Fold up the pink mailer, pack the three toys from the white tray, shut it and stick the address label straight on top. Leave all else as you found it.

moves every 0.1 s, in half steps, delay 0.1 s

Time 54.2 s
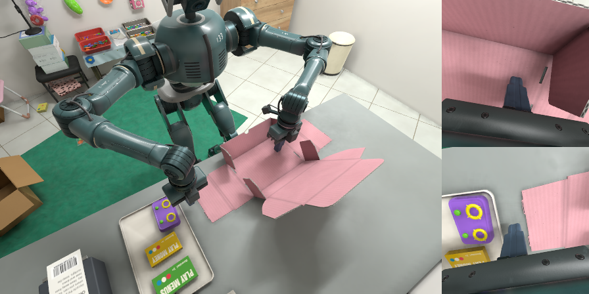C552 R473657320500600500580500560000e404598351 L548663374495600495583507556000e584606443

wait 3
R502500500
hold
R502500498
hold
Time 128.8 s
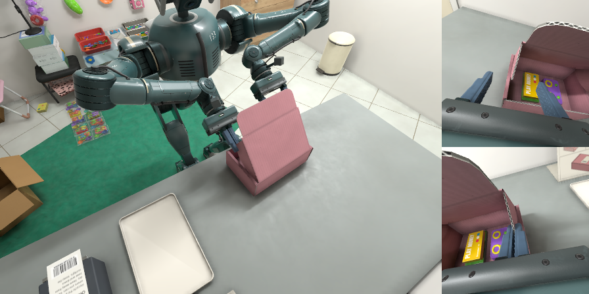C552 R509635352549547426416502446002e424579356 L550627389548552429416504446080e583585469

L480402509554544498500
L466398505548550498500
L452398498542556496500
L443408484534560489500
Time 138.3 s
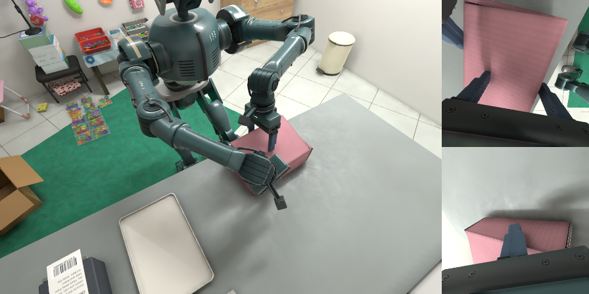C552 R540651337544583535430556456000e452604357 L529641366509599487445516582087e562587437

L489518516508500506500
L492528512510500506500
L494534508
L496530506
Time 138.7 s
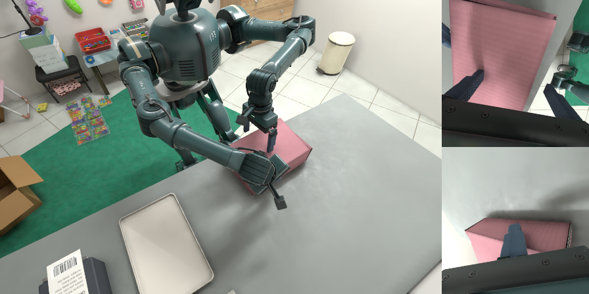C552 R540651337544583535430556456000e452604357 L527644369506599490444511582110e563588438

L498520504504500502500
L498514504
hold
hold
R487460483500500500540 L498470504506500504460
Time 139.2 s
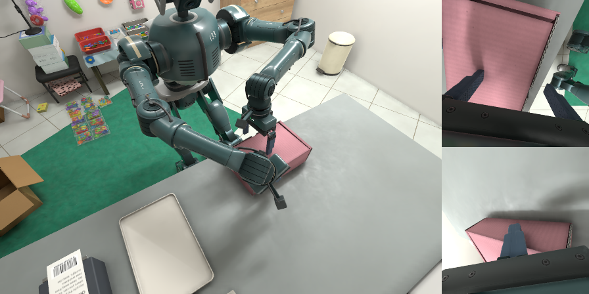C552 R540651337544583535430556456000e452604357 L527646369507599490444512582110e563589437

R469424469 L500432502506500504460
R431432465488492502500 L504434496500500508460
R401470470478482503500 L510470494496500512460
R383490467472478505500 L518492491496500512460
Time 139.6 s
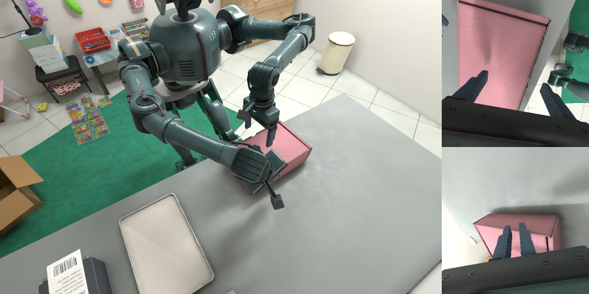C552 R533640332543584533431554452019e447599355 L527637369504600492444509582091e563586438

R383492469472478505500 L518494491494500512460
R381492469470476505500 L516494491493500514460
R383492467468476507500e398478500 L516496491493500514460
R383492467468476507500e402480506 L516496489494500512460
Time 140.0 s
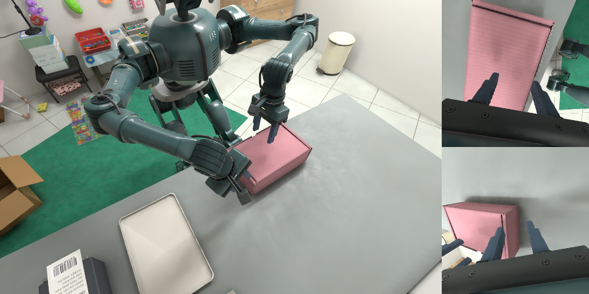C552 R508638326536591520439540432040e423594351 L531635367494599487443507582055e567588441

R383492467466474507500e397486514 L518492491494502512460
R383494467464474505500 L518492491494502512463
R383494467462474504500 L518494491494500512500
R385494467462472506500 L516494491494500512500
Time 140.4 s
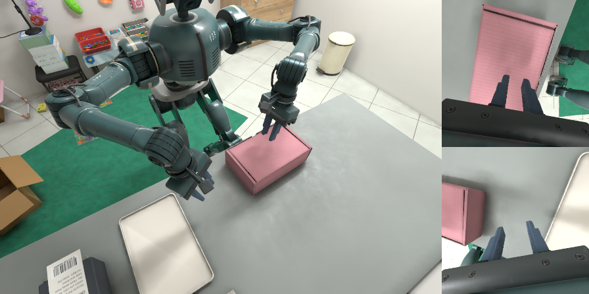C552 R483636319530595502452517414040e400591354 L535634365485597483444506582019e570590443

R383494467460472506500 L516494491493500514500
R385494467458472506500 L516494491493500514500
R385494467456470506500 L516494489494500512500
R385492465454470506500 L518494489494500512500
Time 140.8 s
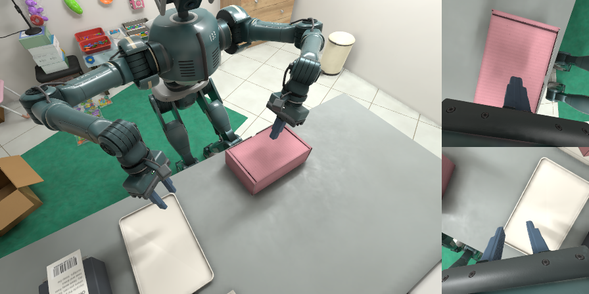C552 R458635312528594479470488405040e379596362 L538632363476595479443504582000e572593446

R385494465452470508500 L518494491494500512500
R387496467450470508500 L518492491494500512500
R387496469450470508500 L516492491494502512500
R387496469452472508500e436558590 L516494491494502512500
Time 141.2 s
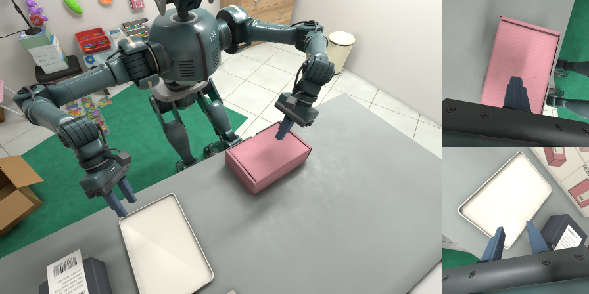C552 R434633305531583453493453412040e360606377 L542631361468591474443503582000e574596447

R389494472452472508500e451560586 L516494491493500514500
R387494471452474508500 L518494491493500514500
R387496471454474508500 L518492491494500512500
R385496473456476508500e481546565 L518494491494500512500
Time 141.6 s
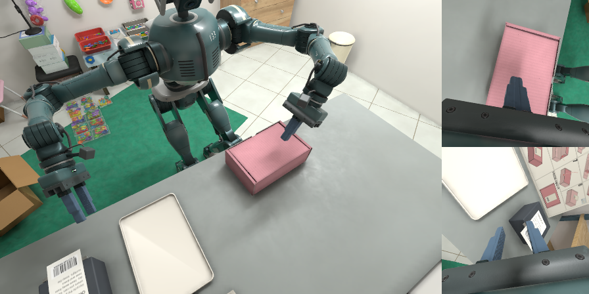C552 R410632299539564434512425435040e349618395 L545629359459586471444501583000e575598448

R395494476460480508500e492544548 L516492491494500512500
R435496485476488507500 L510496494
R476500493
R498500498 L500502498
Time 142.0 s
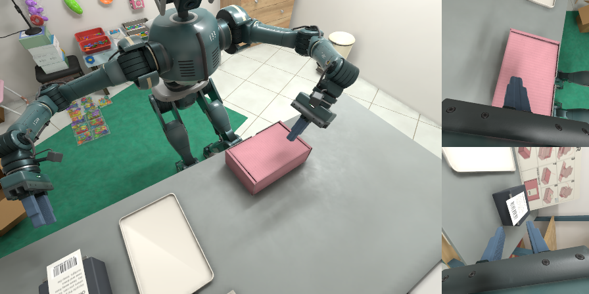C552 R390631294546547425524412459040e346626406 L549628357453582467444500583000e576600448

R502500500500500500500
hold
R502504498498500500496
R513520482494500496500
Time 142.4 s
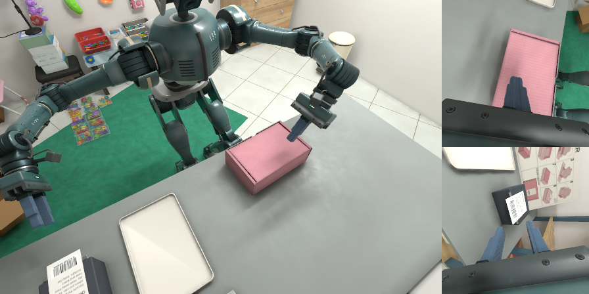C552 R389631294546547425524412460040e346626406 L548628357453582467444500583000e575600448

R525538467490500494500
R532546459486500491500 L500500500
R534546459486500491500
R534540455486500491500e513502467
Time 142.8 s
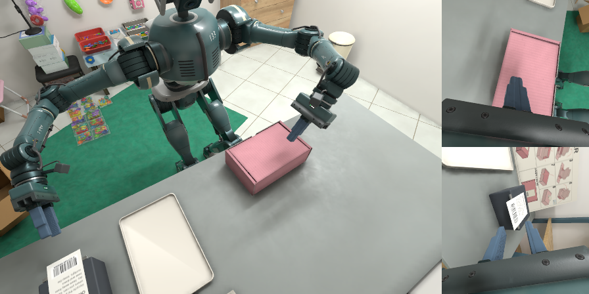C552 R394637288548540422521408466036e347626403 L548628357453582467444500583000e575600448

R534534451488500494500
R526518459492500496500
R519504471e509476468
R509498484e503476484
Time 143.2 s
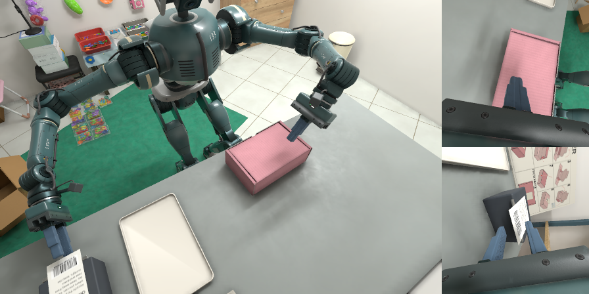C552 R400644279549531419516405473036e350625395 L549628357453582467444500583000e575600448

Re500488494
R500500500
hold
R502500500500500500464
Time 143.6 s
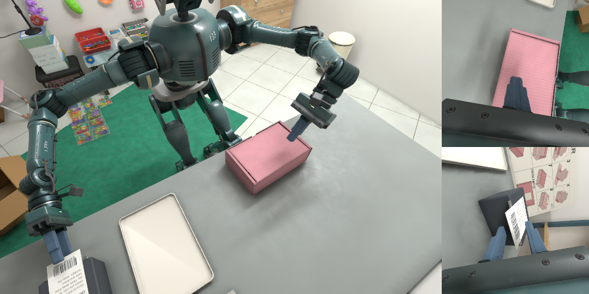C552 R401644277549531419516405473036e350622393 L548628357453582467444500583000e575600448

hold
hold
hold
hold
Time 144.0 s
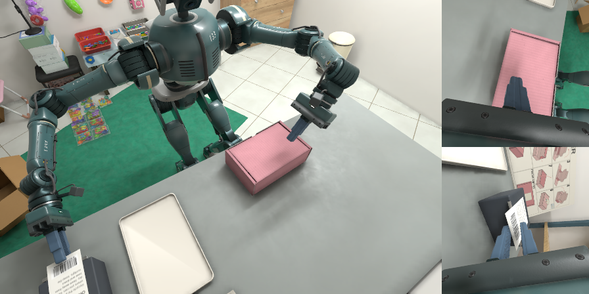C552 R402644277549531419516405474015e350622393 L549628357453582467444500583000e575600448

hold
hold
R498510502
hold
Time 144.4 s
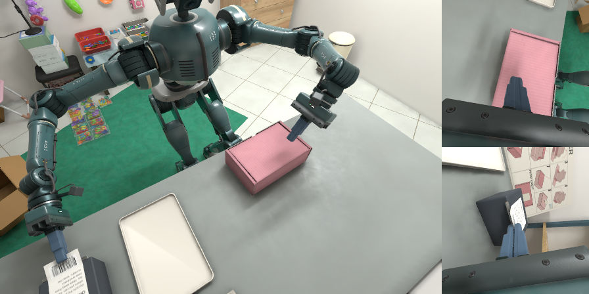C552 R402643277549530418515405475000e350622393 L549628357453582467444500583000e575600448

hold
R498506504504500502500
R489488518510500506500
R481468531514500509500
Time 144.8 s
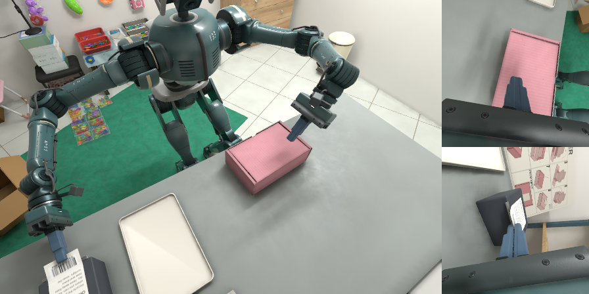C552 R402643277549530418515405475000e350622393 L549628357453582467444500583000e575600448

R470454545512500508500
R470456545508500504500e486516539
R470460547506500502500e488522540
R470462549506500502500e490520538
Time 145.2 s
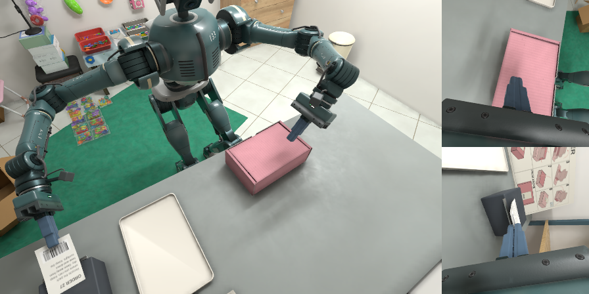C552 R397635285548539421520408467000e347623400 L548628357453582467444500583000e575600448

R468470551e490518542
R468474553504500502500e492518542
R468478555504500502500e494518542
R468478551504498502500
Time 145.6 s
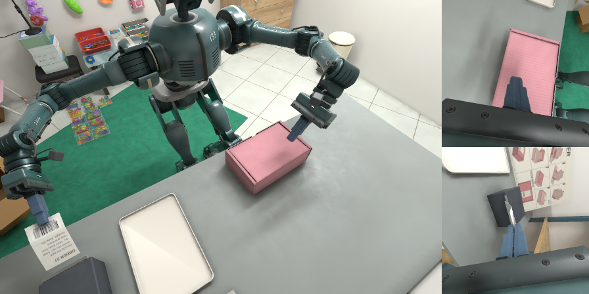C552 R390629296547542422522409464000e345627409 L548628357453582467444500583000e575600448

R481488531
R494496512
R500500500500500500500
hold
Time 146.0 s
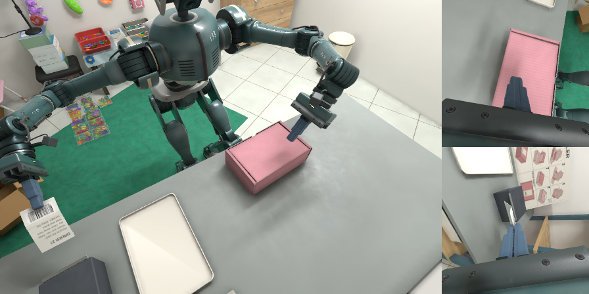C552 R386626303547544423523410463000e345629414 L548628357453582467444500583000e575600448

R508500502
R549494516504498502500
R593488530506494506500e499482484
R615486537508492506500e501480472
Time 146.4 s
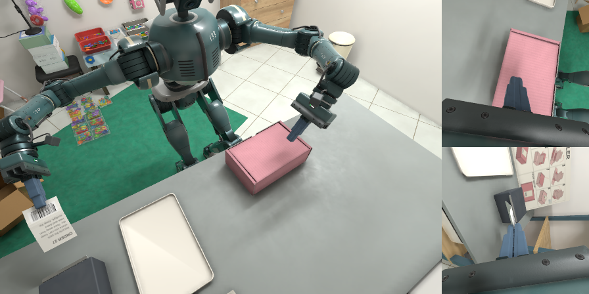C552 R389626304547545424523411462000e345628414 L548628357453582467444500583000e575600448

R615488537508494506500e503478464
R617488537508496504500
R617488537508496504500
R617490537508496504500
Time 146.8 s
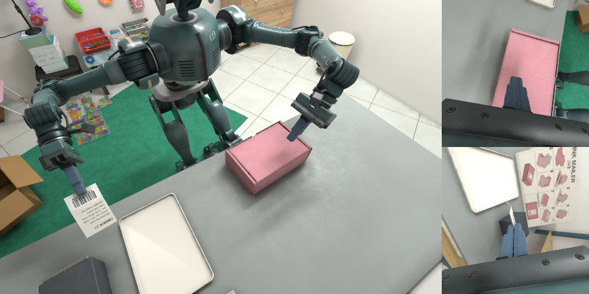C552 R414623312548551429529414458000e345622407 L548628357453582467444500583000e575600448

R617490537506498502500
R617490537506498500500
R617490537506498500500
R615494539506500500500
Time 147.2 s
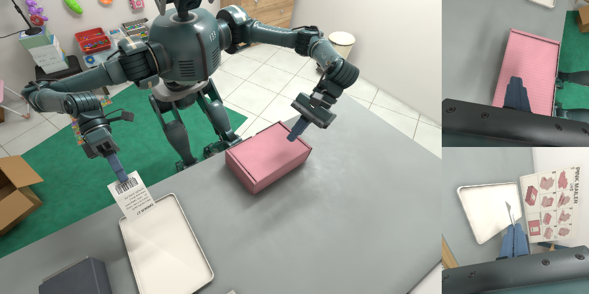C552 R439621320548556432532417455000e350613392 L548628357453582467444500583000e575600448

R616494541
R614496543504502500500e580446413
R614498547
R610496548
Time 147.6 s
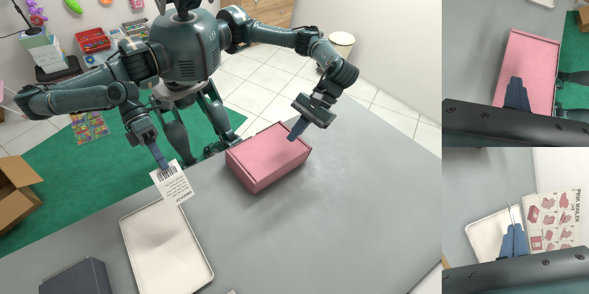C552 R461620327548558434532418452000e364603372 L548628357453582467444500583000e575600448

R610502550502502498500
R610502552
R612502555500500500500e634452457
R608504556e635458471
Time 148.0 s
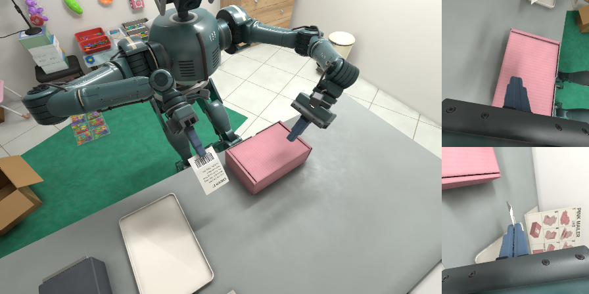C552 R487620338547559434531419450000e388593358 L548628357453582467444500583000e575600448

R606504560e639464486
R606506562500500500500
R606506562498500502500
R606508564498498502500
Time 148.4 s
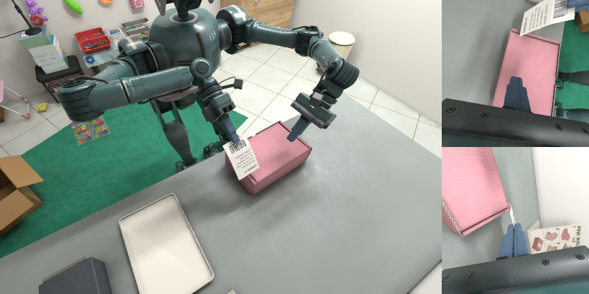C552 R510621351546559434532419450000e417585353 L548628357453582468444500583000e575600448

R598508562498498502500
R561504538
R521500515
hold
